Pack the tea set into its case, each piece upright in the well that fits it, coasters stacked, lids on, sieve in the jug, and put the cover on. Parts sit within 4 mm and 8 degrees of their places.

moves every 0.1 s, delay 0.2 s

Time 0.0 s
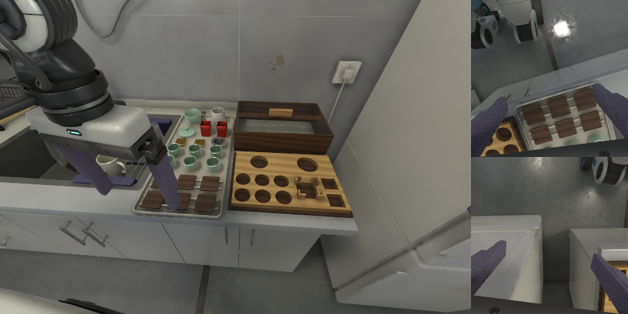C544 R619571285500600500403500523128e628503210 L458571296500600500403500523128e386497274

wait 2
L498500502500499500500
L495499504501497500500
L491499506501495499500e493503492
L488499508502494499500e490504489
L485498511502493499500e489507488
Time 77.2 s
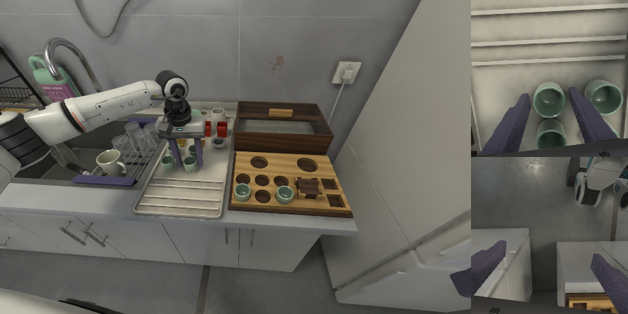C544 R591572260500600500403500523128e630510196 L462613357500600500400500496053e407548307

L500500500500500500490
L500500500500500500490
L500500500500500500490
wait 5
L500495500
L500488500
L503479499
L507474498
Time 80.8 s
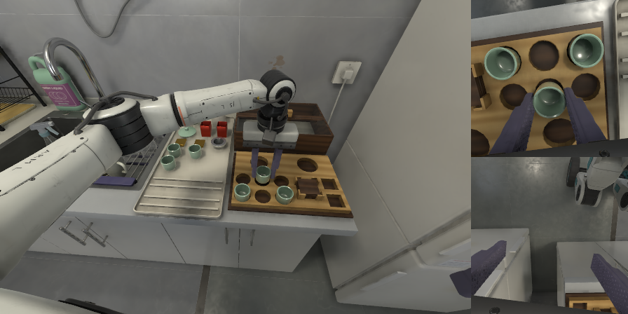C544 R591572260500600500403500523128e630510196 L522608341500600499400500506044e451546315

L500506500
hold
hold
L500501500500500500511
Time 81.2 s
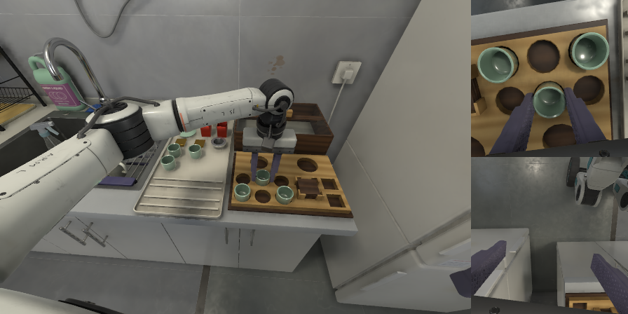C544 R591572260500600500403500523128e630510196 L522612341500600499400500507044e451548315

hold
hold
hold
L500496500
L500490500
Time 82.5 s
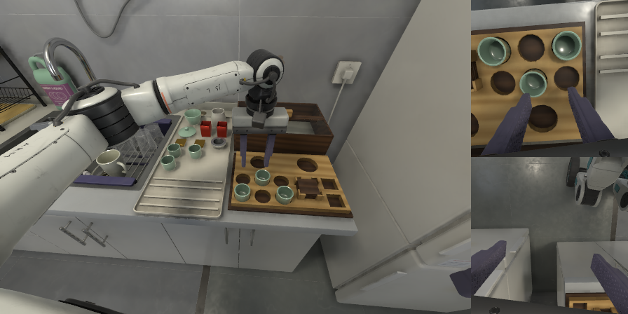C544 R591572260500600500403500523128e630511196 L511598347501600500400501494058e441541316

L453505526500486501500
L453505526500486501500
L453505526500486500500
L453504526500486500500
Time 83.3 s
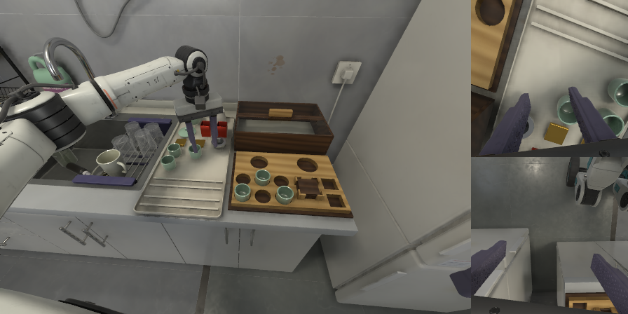C544 R591572260500600500403500523128e630511196 L471602368500600500411500454058e420542313

L490501506
L496500503
hold
hold
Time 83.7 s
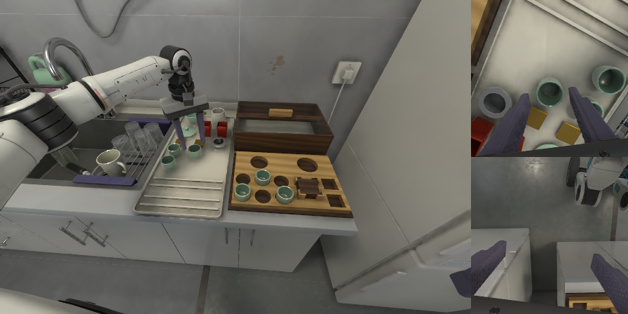C544 R591572260500600500403500523128e630510196 L463603372500600500415500447058e419542312

L501505499501499500500
L501510500
L500516500500500501500
L500519500
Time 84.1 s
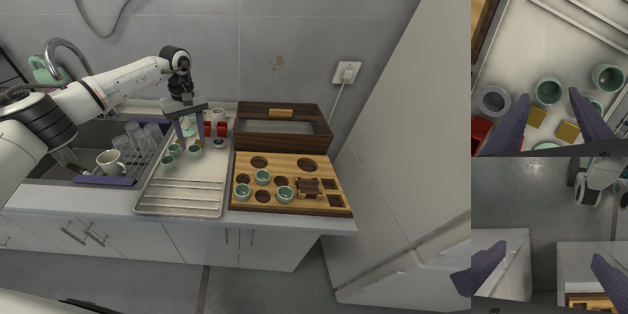C544 R591572260500600500403500523128e630510196 L464604372500600501415501447058e418543312

L500516500
L500511500500500500460
L501507500501500500460
L500504500501500500460
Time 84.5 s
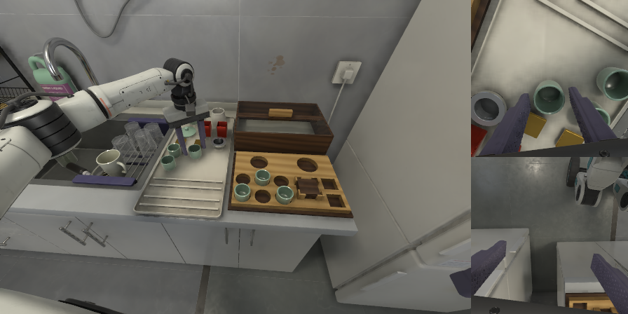C544 R591572260500600500403500523128e630510196 L463611372499600500415500447058e419546312

hold
L500500500499500499460
L501500500499500500490
L501500500500500500490
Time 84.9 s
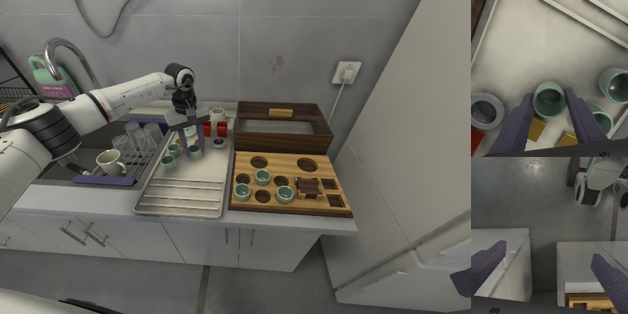C544 R591572260500600500403500523128e630510196 L463613372499600501415500447045e419547312

L500500500500500500490
hold
hold
hold
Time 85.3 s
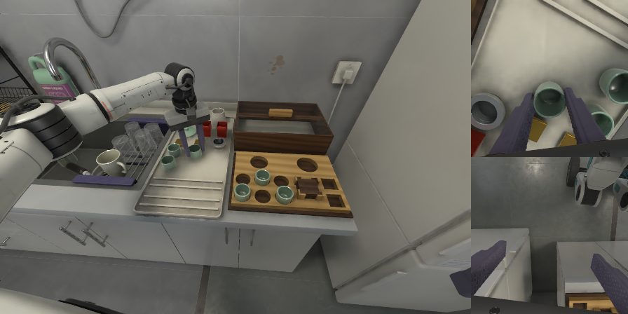C544 R591572260500600500403500523128e630510196 L464613372500600500415500447045e419547312

hold
L500493500
L501486500
L503476499
L508472496
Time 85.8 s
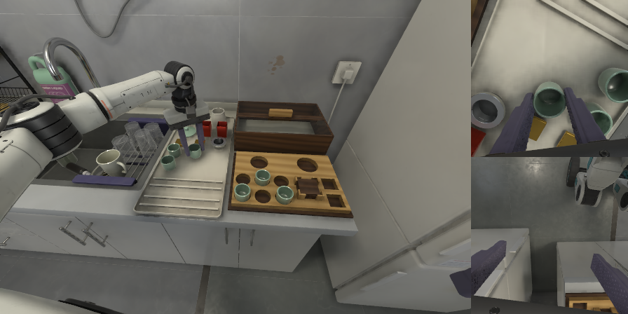C544 R591572260500600500403500523128e630510196 L464610372500600500415500447045e419545312

L521476490500499500500
L534485484500497500500
L544492480500497500500
L548497478500497500500
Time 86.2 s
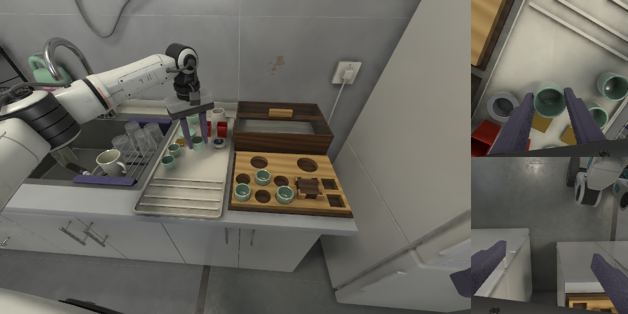C544 R591572260500600500403500523128e630510196 L472600368500600501416500445045e422541313

L550500477500497500500
L550500478500497500500
L550500478500497500500
L549499478500497499500
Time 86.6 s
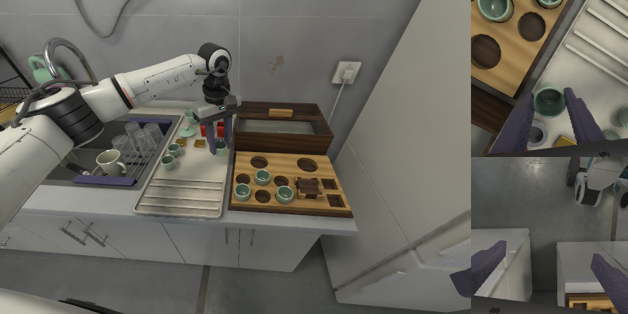C544 R591572260500600500403500523128e630510196 L494599359499600501419500441045e434541315

L549499478500497499500
L549499478500497499500
L550500477500497500500
L549501478500497500500
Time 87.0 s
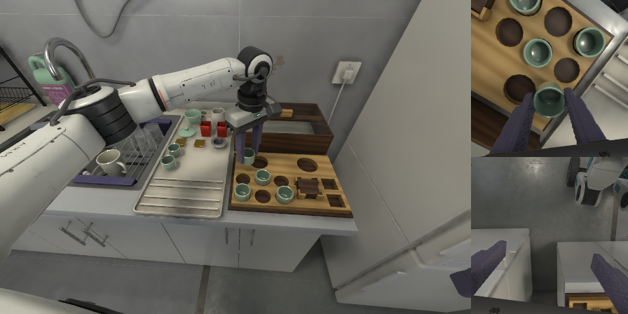C544 R591572260500600500403500523128e630510196 L515599349499600501422500437045e449541315

L545505480500497500500
L537509484501498499500
L522513490501499499500
L508513497
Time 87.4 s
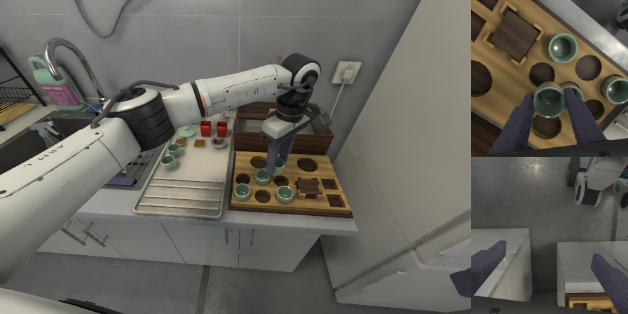C544 R591572260500600500403500523128e630510196 L535601341499600501425500434045e466541312

L501508500
hold
L500500500
hold
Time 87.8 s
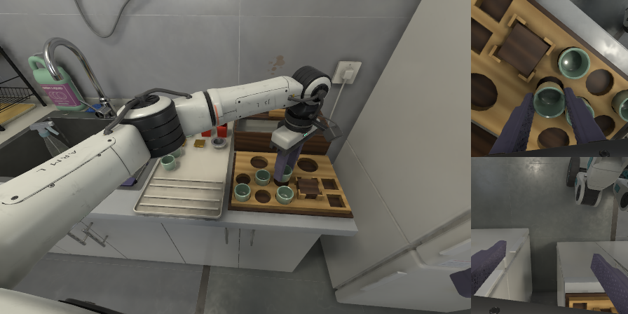C544 R591572260500600500403500523128e630510196 L537605340499600501425500434045e468543311

L500501500
L500504499
L500508498
L499510499
L499512500
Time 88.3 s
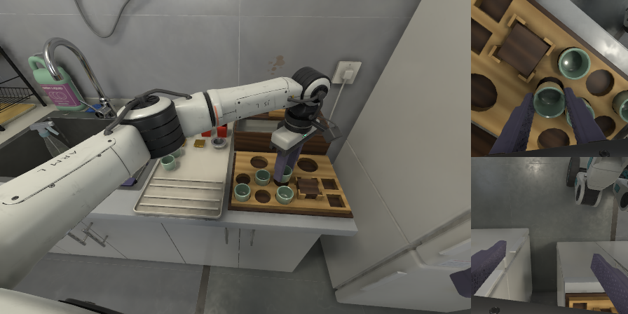C544 R591572260500600500403500523128e630510196 L537606340499600501425500434045e468544311

L500511500
L500509500
L500505500
hold
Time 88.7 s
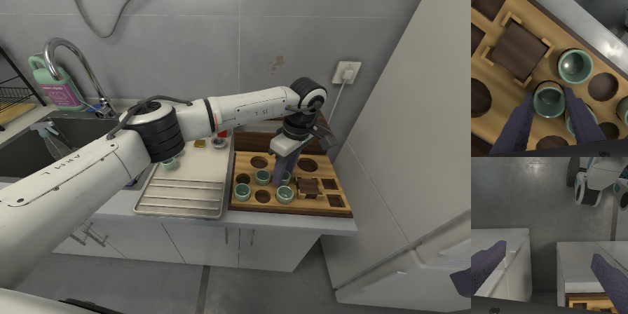C544 R591572260500600500403500523128e630510196 L537611339499600501425500434045e467546311

hold
L500501500500500500510
hold
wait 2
L500499500
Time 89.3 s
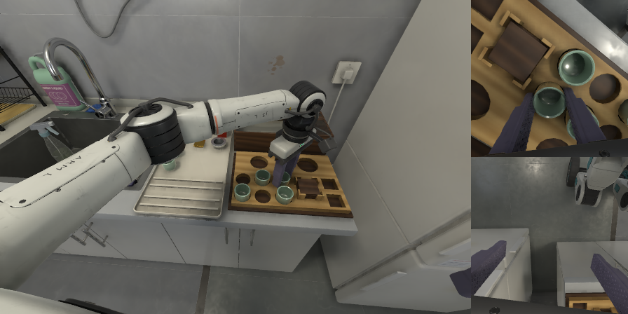C544 R591572260500600500403500523128e630510196 L537612339499600501425500434052e467546311

L500493500
L500485501
L500476501
L496470501500500500503
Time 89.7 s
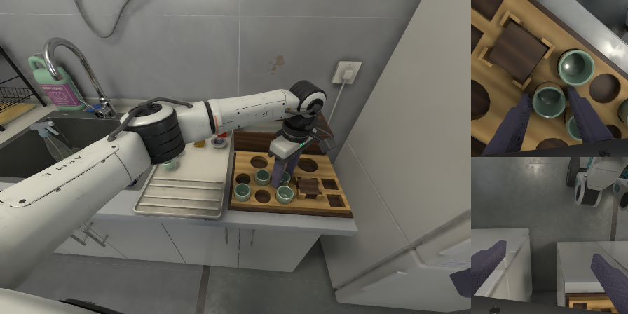C544 R591572260500600500403500523128e630510196 L537610339499600501425500434055e467545311

L483473503
L467481506499502500500e469497509
L455492509499503500500
L449500510
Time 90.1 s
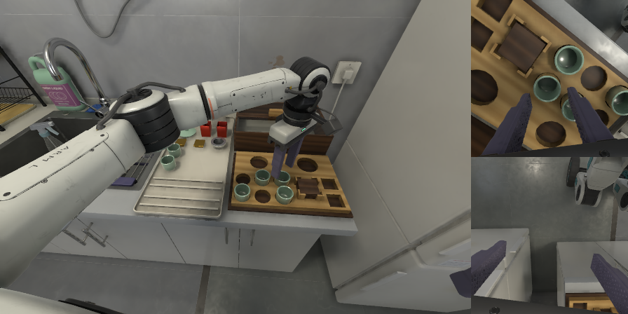C544 R591572260500600500403500523128e630510196 L532599341500600502425501434058e460540314

L446504510499502500500
L445504511499503500500
L445504511499503501500
L446504510499503501500
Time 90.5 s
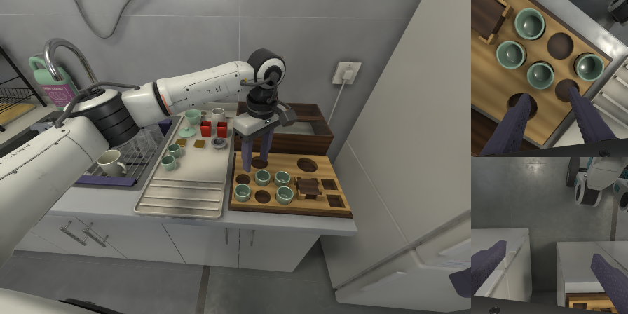C544 R591572260500600500403500523128e630511196 L509599345500600501422501437058e438543315

L446504510500503501500
L446504511500503500500
L446504511499502500500
L446504511499502501500
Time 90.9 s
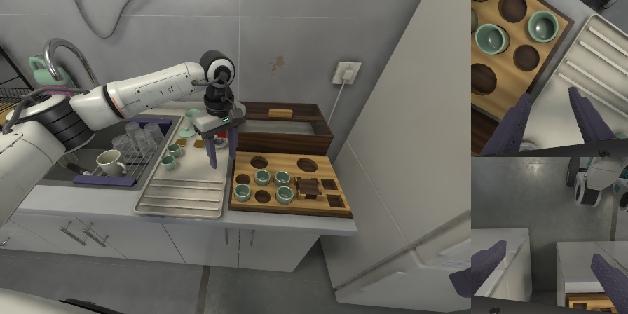C544 R591572260500600500403500523128e630511196 L485600349500600501419501441058e418544312

L446504511500503501500
L446504511500503500500
L449504510499502500500
L455503509499502501500
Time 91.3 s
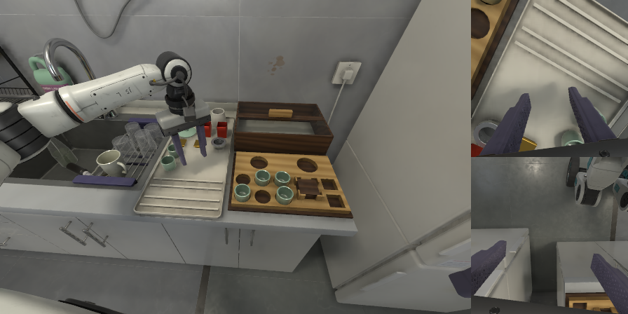C544 R591572260500600500403500523128e630511196 L462602354500600501417501445058e402545305

L468502506
L480501504
L491501502
hold
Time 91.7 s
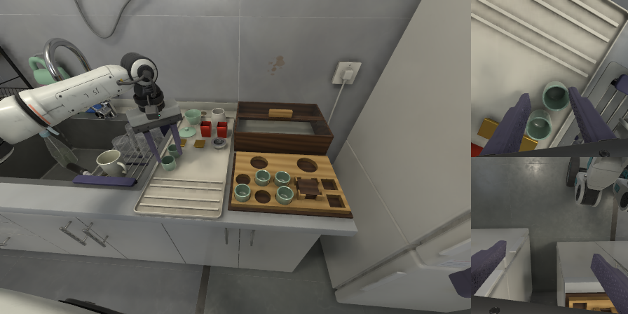C544 R591572260500600500403500523128e630511196 L445603357500600500415500447058e396544300

hold
L500500500500501500500
hold
hold
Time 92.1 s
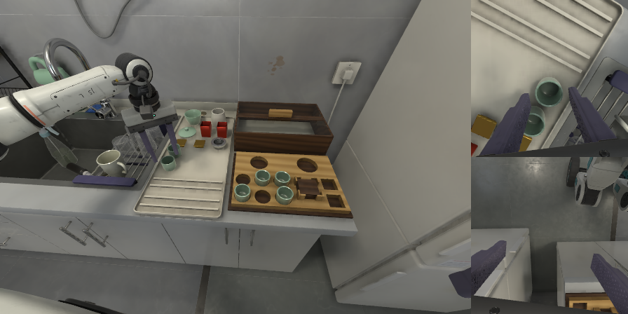C544 R591572260500600500403500523128e630511196 L443604357500600500415500447058e396544300

L500504500
L500509501501499500500
L500516501
L500519501
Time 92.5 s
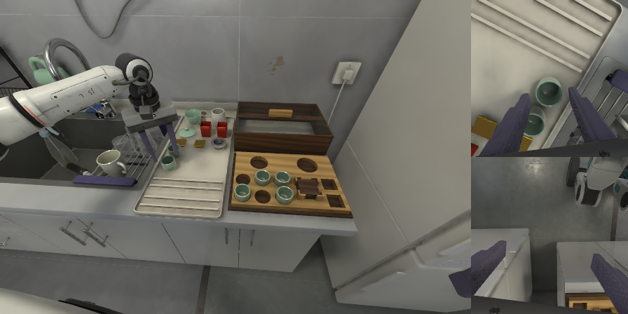C544 R591572260500600500403500523128e630511196 L443605358500600500415500447058e395545300

L500516500
L500511500500500500460
L500506500500500500460
L500504500500500500460
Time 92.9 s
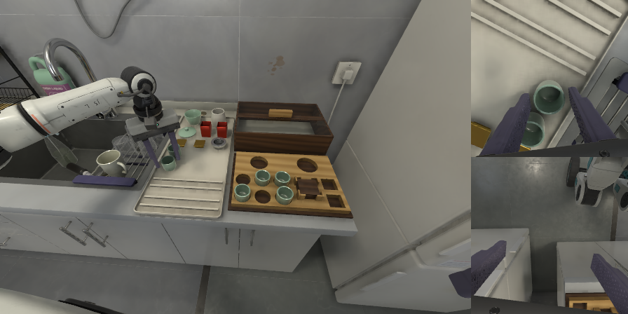C544 R591572260500600500403500523128e630511196 L443612358500600500415500447058e395547300

L500502500500500500460
L500501500500500500490
L500501500500500500490
L500501500500500500490
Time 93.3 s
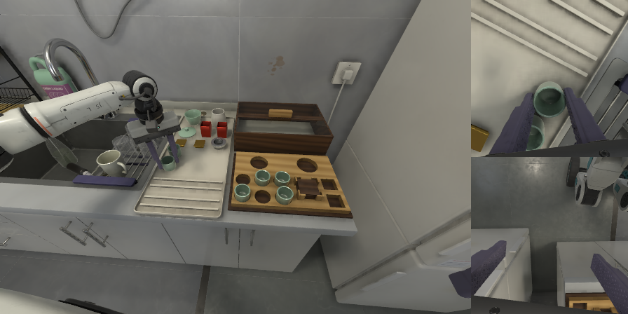C544 R591572260500600500403500523128e630511196 L443613358500600500415500447045e395548300

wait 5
L500496500
L500489500
L501478500
L504472498
L516474493500499500500
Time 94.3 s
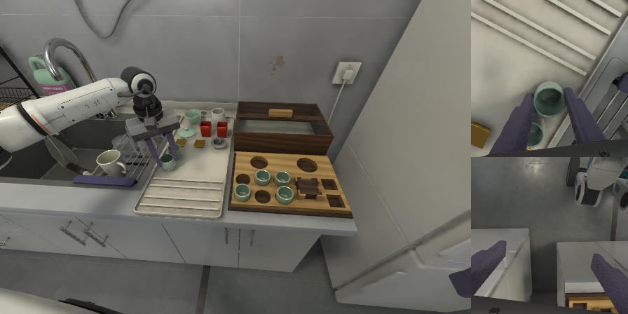C544 R591572260500600500403500523128e630511196 L443608358500600500415500447045e395546300

L529481488
L539489484500498500500
L545496482500497500500
L547499480500497500500
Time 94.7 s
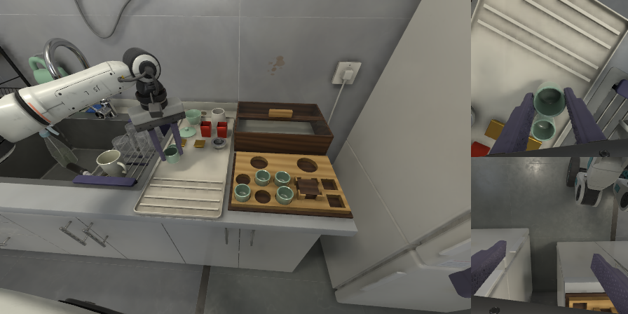C544 R591572260500600500403500523128e630511196 L454599353500600501417500445045e399544303

L548499480500497499500
L548499480499497499500
L547499480499497500500
L547499480500498500500
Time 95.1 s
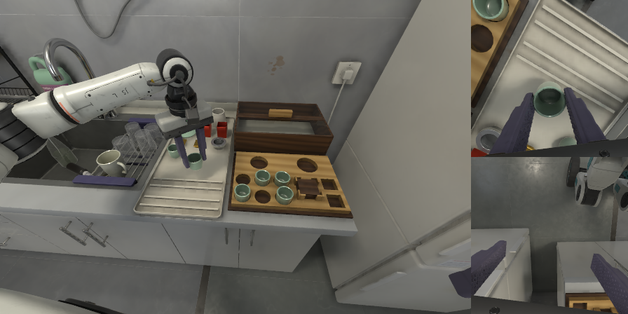C544 R591572260500600500403500523128e630511196 L475599345500600501419500441045e410545309

L547499481500498499500
L547500481500497499500
L547500480500497500500
L547499480500497500500
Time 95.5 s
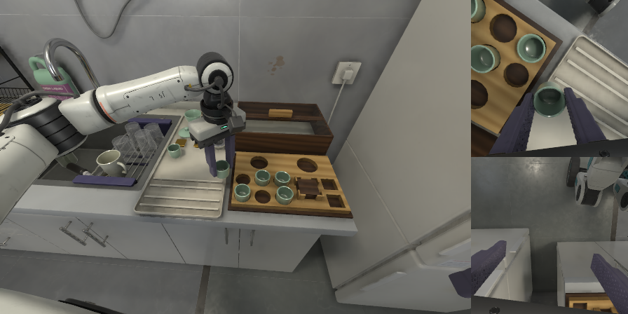C544 R591572260500600500403500523128e630511196 L496599336500600500422500438045e426545314

L547500481500497499500
L542505483
L534510486501498499500
L519513492
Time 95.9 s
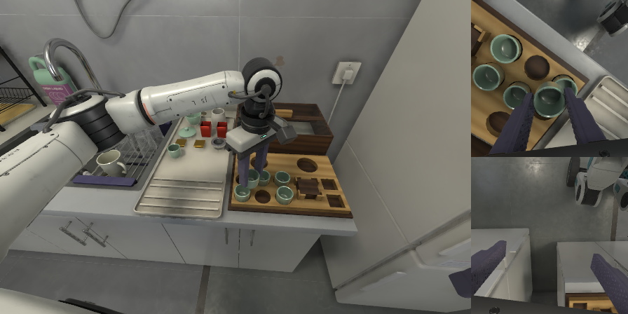C544 R591572260500600500403500523128e630511196 L516599328500600500424500435045e443545315

L507513497
L501508500
hold
hold
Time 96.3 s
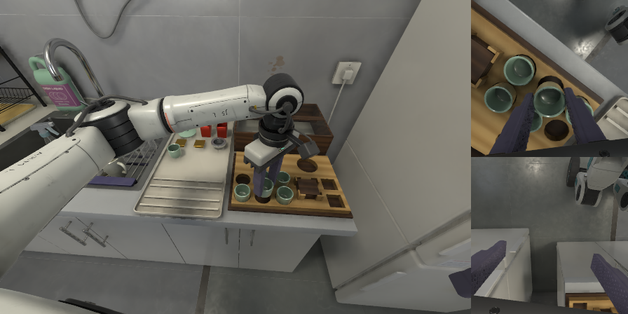C544 R591572260500600500403500523128e630511196 L521604326500600501425501434045e447547315

hold
L499504499499501501500
L499509498
L500512498
L500512499
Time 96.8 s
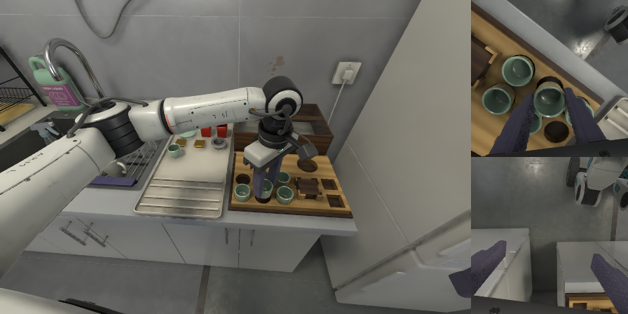C544 R591572260500600500403500523128e630511196 L521606325499600500425500434045e447548315

L500512500
L500510501
L500506501
hold
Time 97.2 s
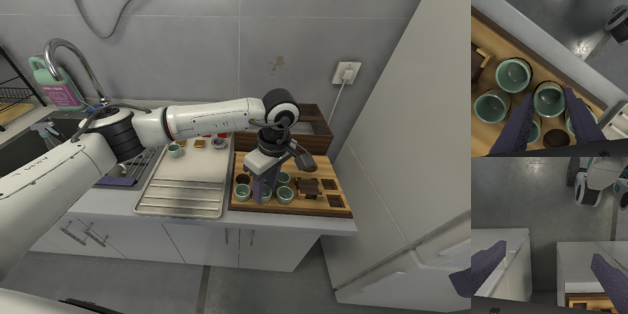C544 R591572260500600500403500523128e630511196 L521611325499600500425500434045e447551315

hold
L500500499500500500510
hold
L500500500
hold
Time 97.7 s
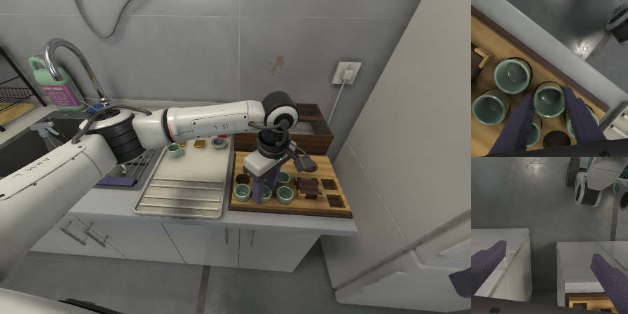C544 R591572260500600500403500523128e630511196 L521612325499600500425500434055e447551314

L500499500
L500494500
L500487500
L498479501
L494473504500500500503
